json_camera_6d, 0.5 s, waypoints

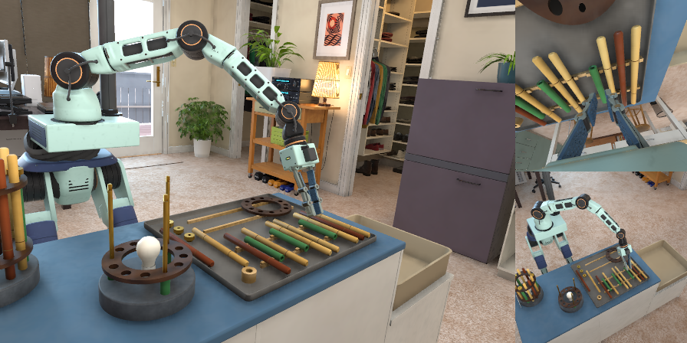R 159 104 1049, 26 96 -11, 73 -12 67, 21. Base. Camera 1131, 7 -96 -25
{"arm": {"position": [0.159, 0.104, 1.049], "rotation": [-0.628, 0.251, 0.736, 0.735, -0.120, 0.668], "gripper": 0.021}, "base": [0.000, 0.000, 0.000]}

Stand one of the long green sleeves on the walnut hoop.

{"arm": {"position": [0.154, 0.146, 1.061], "rotation": [-0.634, 0.252, 0.731, 0.729, -0.122, 0.674], "gripper": 0.021}, "base": [0.000, 0.000, 0.000]}
